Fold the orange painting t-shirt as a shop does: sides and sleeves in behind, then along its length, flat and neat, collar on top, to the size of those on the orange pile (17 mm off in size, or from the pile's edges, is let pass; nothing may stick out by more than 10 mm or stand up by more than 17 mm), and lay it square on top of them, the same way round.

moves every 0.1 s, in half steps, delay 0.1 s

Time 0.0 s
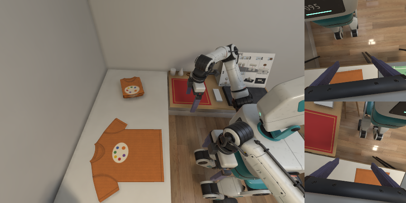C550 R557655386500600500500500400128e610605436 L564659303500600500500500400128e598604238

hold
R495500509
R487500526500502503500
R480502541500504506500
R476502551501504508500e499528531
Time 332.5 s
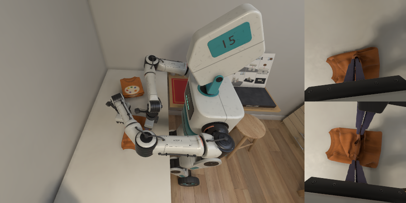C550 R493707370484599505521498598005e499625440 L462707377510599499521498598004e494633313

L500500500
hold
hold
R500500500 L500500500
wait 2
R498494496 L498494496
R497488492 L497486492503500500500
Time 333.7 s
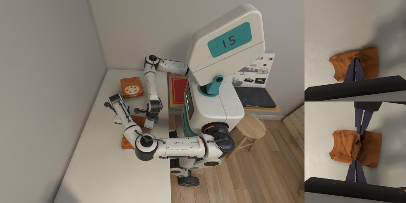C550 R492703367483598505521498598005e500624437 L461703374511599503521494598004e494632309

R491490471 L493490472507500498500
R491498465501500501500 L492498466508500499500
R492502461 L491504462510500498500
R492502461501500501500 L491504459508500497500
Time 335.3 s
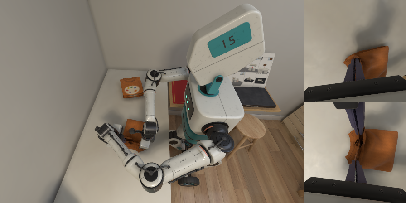C550 R487713345483598510522494597005e502631411 L456713351516596525520472594004e500642284

hold
R500500500501500499500
hold
hold
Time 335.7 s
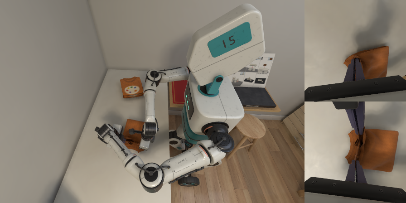C550 R487714345483598511522493597005e502632411 L456714351516596525520472594004e500642284

hold
hold
R500502497499500501510 L500502497494500500510
R498504493499500501518 L498504493487500502518
R498504490497500500500 L498502490486500504500
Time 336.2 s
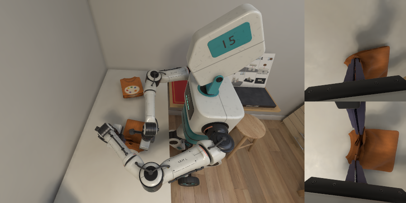C550 R487714344483598510522494597005e502632411 L456714351516596522520476595004e500642285

R497502489494500500520 L498502487486500504520
R497502489490500502500 L498504487480500504500
R498502487487498502500 L497502489476502506500
R498502485483498504500 L495502485475502507500
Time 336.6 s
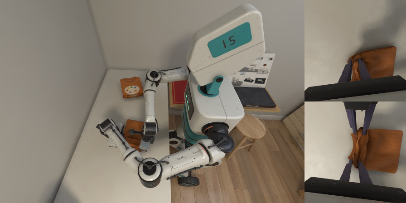C550 R486715342482598505522499598025e502633411 L455715348512599508521489597024e498639288

R496502480479498505500 L496502480473502506500
R496500480480498504500 L496500480482502502500
R496498480486498504500 L495500482490500502500e500490503
R496496480490500502500 L498496482e501490496
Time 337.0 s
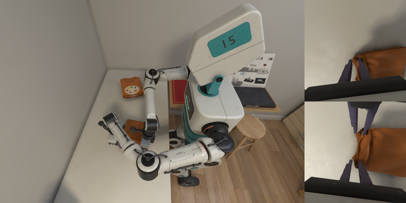C550 R485715337478597490520515597025e500633417 L454715344509599492522506597024e497636293

R496490486494500500500 L499490486499500501503e502490491
R497478495 L498480493500500500503e502490494
R499468501499500501506 L499468501500500500506e500480503
R502466510 L503464508e498480509
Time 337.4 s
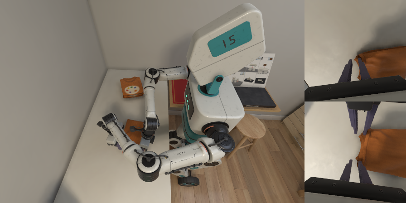C550 R485711335478597487520517597025e500633417 L454711342508599491522507597030e497634292

R505464515500500500510 L504464517500500500504e498482511
R504472520 L505472521e498490511
R504482520 L504480520
R503490511 L503490511
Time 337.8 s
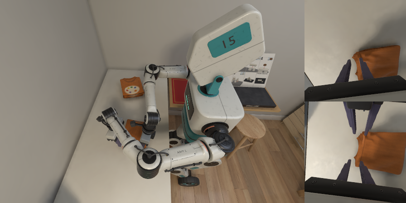C550 R485704339477597487520518596035e500629421 L455704346508599491522507597034e497631294

hold
R500500500
hold
L499500501
R499500504 L499500504 B500500502
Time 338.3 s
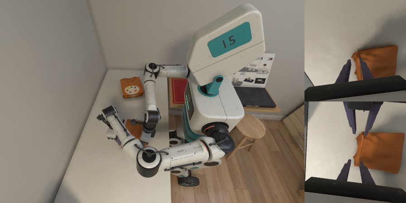C550 R486703340478597487520517596035e500628423 L455704347508599491522507597034e497630295

L500502506500502500500 B500500505
R499500504500502500500 L499500507 B500500508
R498500509 L496500510500502500500 B500500510
R495500512500504500500 L495500514500504500500 B500500513
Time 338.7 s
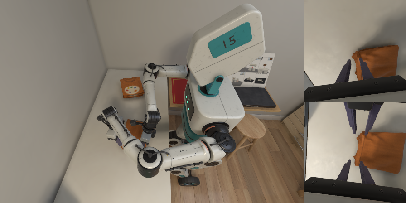C550 R486703339478597487519517597035e499628422 L455704346509599491521507598034e497630295

R495500514500504500500 L497500519500504500500 B500500516
R495500517500504500500 L497500521500504500500 B500500518
R493500520500506500500 L495500527500506500500 B500500520
R490502523500508500500 L493500532500508500500 B500500521
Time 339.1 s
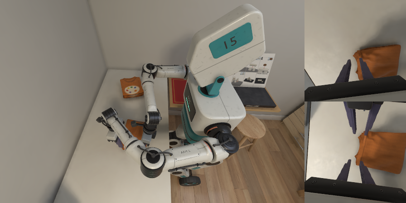C550 R487703337478597486517518597035e496627421 L456704343509599491519507598034e500631294

R490500526500508500500 L492500533500508500500 B500500521
R492500527500508500500 L492500536500508500500 B500500522
R490500529500508500500 L492500536500508500500 B500500522
R490500529501508499500 L492502536500508500500 B500500521
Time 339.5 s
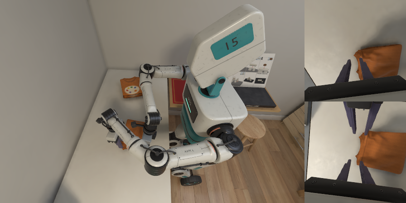C550 R487704336478597486516518597035e493627420 L456703342509599491519507598034e504631296

R489500528501508499500 L491500537500508500500 B500500519
R489500528500508500500 L491500537500508500500e495496539 B500500517
R490500526500508500500 L494500534499508501500 B500500515
R493500523500506500500 L493500532500506503500 B500500513
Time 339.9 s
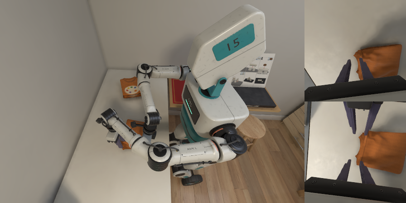C550 R486703337478597486517518597035e488626419 L456704343509599491519507598034e507632301

R496500520501506501500 L493500526501506501500 B500500511
R493500517501506501500 L494500522 B500500508
R495500514500504500500 L497500519500504500500
R497500513 L498500517
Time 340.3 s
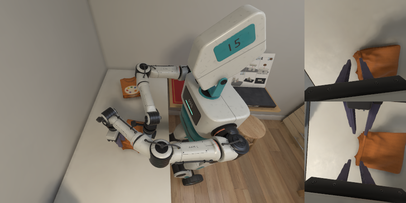C550 R486703338478597487518517597035e487626419 L455704344509599491520507598034e508632303

R496500510500502500500 L498500511500502500500
L498500506500502500500
hold
R500500500
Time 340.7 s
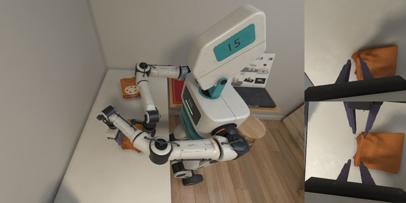C550 R486704340477597487519517597035e487626421 L455704347509599491522507597034e508633306

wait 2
R500500500504500498513 L500500500503500500517
R499500499511502497500 L499500499508500499500
R498502496518502495500 L497502497514500499500
R498504496522502493500 L497504497518498498500
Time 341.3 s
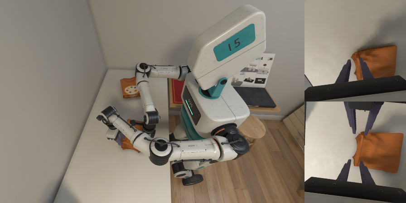C550 R485704340479598493520511597046e487626416 L454704347509600495522503598034e508633303

R499508499525502490500 L497508497518498498500
R500510497526502489500 L496510496520500499500
R500514497526502491500 L497514497520500499500
R500518497522502493500 L498518496518498498500
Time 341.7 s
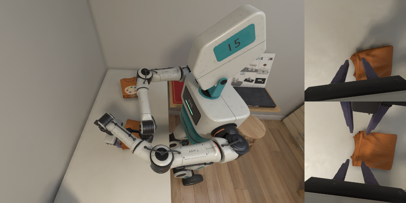C550 R485705339486599510522493597048e490627407 L454705346510599508521490597051e509636298

R499520499514502496500 L497522497513498498500
R499522499510502498500 L499524499507500498500
R499528499 L500526500503500500500
R500532500 L500530500
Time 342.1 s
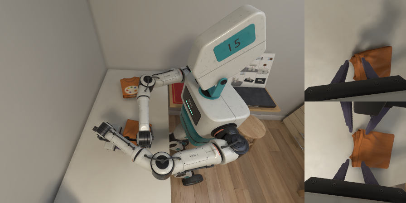C550 R485710339491597524523479595048e494632396 L453710345512598518520479596051e510641294

R500532500 L500532500
R500530500 L500532500
R499524499 L500526500
R500518500500500500496 L499518501500500500495
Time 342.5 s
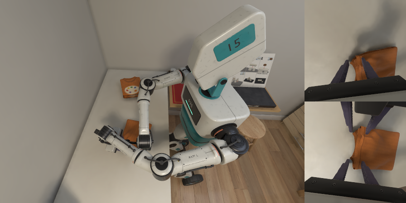C550 R485716339490597524523479595048e493634396 L453717345511598519520479596051e510644294

R501510501 L500510503
R500504503500500500491 L502504504500500500490
R502500504 L502500504
R500500506500500500496 L500500506500500500495
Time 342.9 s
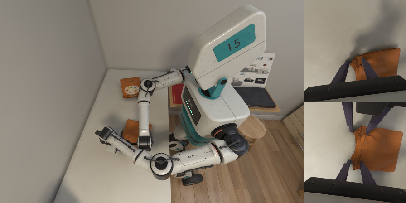C550 R485719339490597524523479595039e493636396 L454719346511598519520479596041e510646295

R500500506 L500502506e499492504
R502502504500500500495 L502502504500500500495
R502502504 L500500506
R500502506500500500496 L500502506500500500495
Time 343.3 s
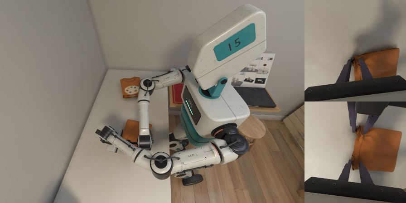C550 R485719340490597524523479595030e493635397 L454719347511598519520479596032e510645295

R500502506 L502502507
R500502506500500500495 L502502504500500500495
R500502506 L500502506
R502502504500500500495 L500502506500500500494
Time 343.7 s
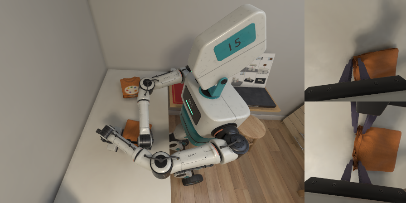C550 R486719341490597524523479595021e492635398 L454719348511598519520479596022e509645296

R502502504 L502502507
R500502506500500500496 L502502504500500500496
R500502506 L502502504
R502502504500500500494 L502500504500500500494
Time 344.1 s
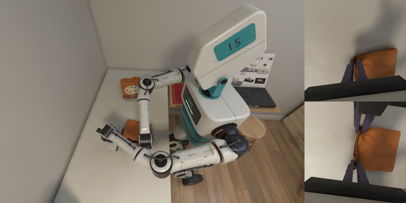C550 R486719342490597524523479595013e492635399 L454719349511598519520479596012e509645296

R502502504500500500494 L502500504500500500494
L500502503
R500502503 L500502503
L500500503
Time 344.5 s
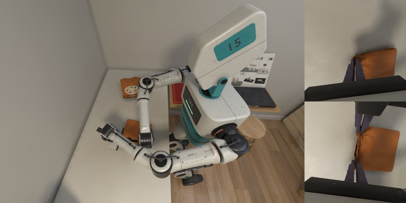C550 R486719343490597524523479595007e492635400 L454719350511598519520479596006e509645297

R500496503 L501494501499500499490
R501488501 L500486500
R501480501 L499478501500500497500
R501474501 L500472503
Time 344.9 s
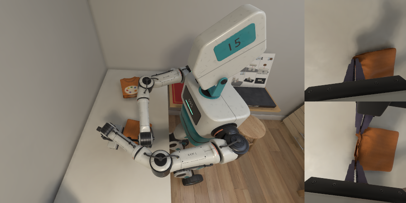C550 R486717343490597524523479595007e492633400 L455717351512598518520480596005e509644298

R500470503499500501500 L500470503
R500468506 L502468504
R502470507 L502470507
R502472507 L501472508
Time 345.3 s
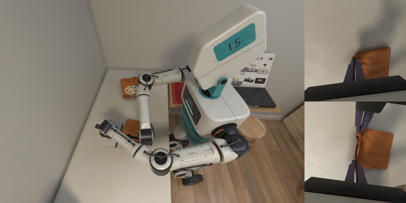C550 R486711344489597523523480595006e491630402 L455711351513598518520479596005e509641298

R502478507 L502476507
R502482507 L502482507
hold
hold
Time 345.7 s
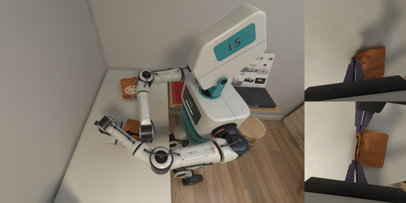C550 R487706346489597523523480595006e491627404 L455706353513598518520480596005e509639298

R500500500 L500500500
hold
L500500500500500500512
L498502496504500498500
L498504493508500497528
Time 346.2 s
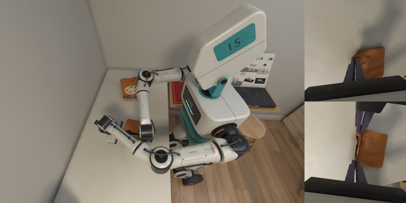C550 R487705346489597523523480595006e491627404 L455706353513597519520479596005e509639298

L498506493513500498500
L500506494515500498540
L498506493517498496529
L498504493518498495513
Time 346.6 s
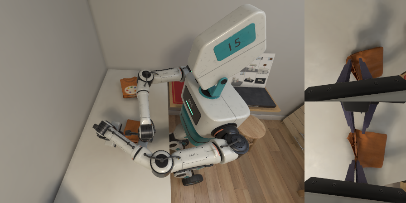C550 R487705346489597523523480595006e491627404 L455707352515595528519469593049e510642294

L500504494517500496500
L500502497513500498500
L499502499507500498500
hold
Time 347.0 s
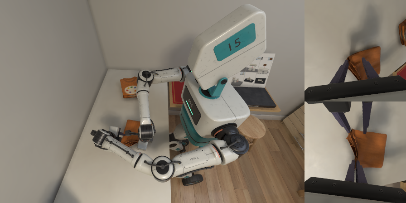C550 R487705346489597523523480595006e491627404 L454707351517591538518459589054e510645292

L501500501
hold
hold
L501500496500494500504e505496486
